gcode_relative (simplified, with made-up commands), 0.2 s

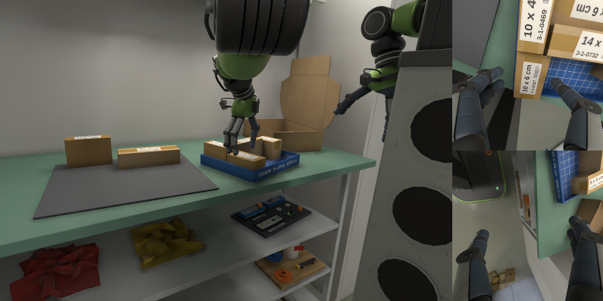R 174 -224 179, 34 0 -94, 94 0 34, 126, tips 0 -75 146, 12 74 147, -12 74 147. L 377 12 89, 0 0 -100, 32 -95 0, 77, tips 0 47 146, 12 -47 147, -12 -46 147. Base. Camera -221 439 277, 82 -51 -27, -52 -85 4

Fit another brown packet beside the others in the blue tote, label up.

T2 G91 G1 X32.8 Y37.4 Z13.9 A0.0 B0.0 C10.8 S82.8
